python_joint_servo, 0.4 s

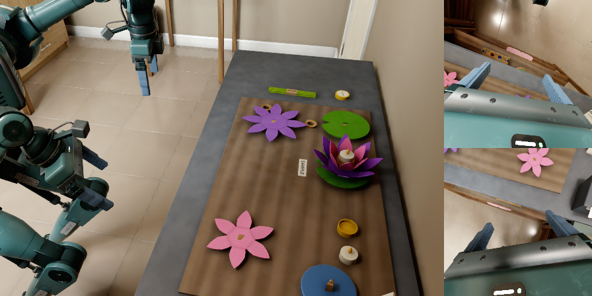R joints 62 73 -41 127 -100 82 29, 446 -276 927, 53 20 -83, 34 -94 0, 110. L joints 114 19 -95 79 -68 97 -120, 488 61 976, 0 0 -100, 0 100 0, 110. Torso joints 244. Base. Camera 708 -800 1472, -3 76 -65, 100 3 -1
right.servo_j([1.085, 1.274, -0.722, 2.210, -1.750, 1.438, 0.510])
right.gripper.move(0.110)
left.servo_j([1.994, 0.326, -1.666, 1.376, -1.186, 1.689, -2.089])
left.gripper.move(0.110)
torso.move(0.244)
base.move(0.000, 0.000, 0.000)

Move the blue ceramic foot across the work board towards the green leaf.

right.servo_j([1.085, 1.271, -0.724, 2.206, -1.751, 1.439, 0.509])
left.servo_j([1.992, 0.325, -1.667, 1.371, -1.186, 1.690, -2.092])
base.move(0.042, -0.004, 0.053)
